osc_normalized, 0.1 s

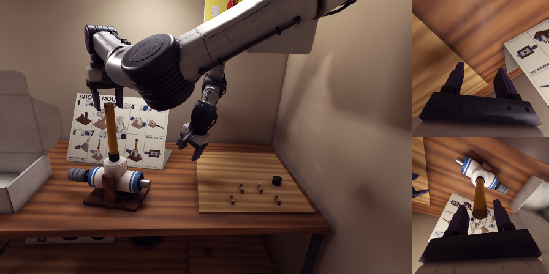R -381 107 334, 0 0 -100, -97 -25 0, 50. L -118 150 129, -18 28 -94, -50 80 34, 60. Base. Camera -355 -631 539, 33 86 -39, 94 -34 6

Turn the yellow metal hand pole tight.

[0.000, 0.000, -0.035, 0.000, 0.000, 0.000, -0.06, 0.000, 0.000, 0.000, 0.000, 0.000, 0.000, -0.28, 0.000, 0.000, 0.000]
